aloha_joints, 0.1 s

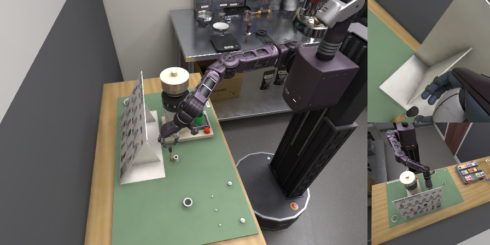R joints 92 -2 -103 51 66 -61 63, 660 71 934, 0 0 -100, 100 -1 0, 25, tips 13 21 104, 20 58 106, 5 58 105, -8 34 55, -18 33 50. Torso joints 634. Base. Camera 691 644 1665, -11 -68 -73, -98 18 -2
[1.600, -0.032, -1.792, 0.881, 1.158, -1.065, 1.103, 0.31, 0.013, 0.021, 0.104, 0.020, 0.058, 0.106, 0.005, 0.058, 0.105, -0.008, 0.034, 0.055, -0.018, 0.033, 0.050, 0.634, 0.000, 0.000, 0.000]

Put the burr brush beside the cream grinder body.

[1.592, -0.036, -1.795, 0.877, 1.152, -1.059, 1.107, 0.31, 0.012, 0.020, 0.104, 0.020, 0.058, 0.106, 0.005, 0.059, 0.106, -0.008, 0.034, 0.055, -0.018, 0.034, 0.050, 0.634, 0.000, 0.000, 0.000]
